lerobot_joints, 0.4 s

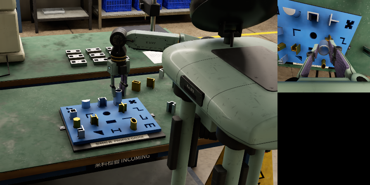R joints 34 110 -84 100 -69 93 57, 694 158 116, 0 -1 -100, 18 -98 1, 30. Torso joints 620. Base. Camera -737 597 851, 84 -31 -44, -33 -94 4
{"j1.pos": 33.9, "j2.pos": 110.2, "j3.pos": -84.2, "j4.pos": 99.6, "j5.pos": -69.0, "j6.pos": 92.5, "j7.pos": 56.8, "grip.pos": 25, "t1.pos": 620.5, "forward.pos": 0.0, "left.pos": 0.0, "turn_left.pos": 0.0}

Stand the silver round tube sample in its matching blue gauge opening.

{"j1.pos": 26.7, "j2.pos": 107.7, "j3.pos": -89.3, "j4.pos": 97.7, "j5.pos": -72.5, "j6.pos": 88.4, "j7.pos": 61.0, "grip.pos": 17, "t1.pos": 620.5, "forward.pos": -0.1, "left.pos": -0.3, "turn_left.pos": 0.0}
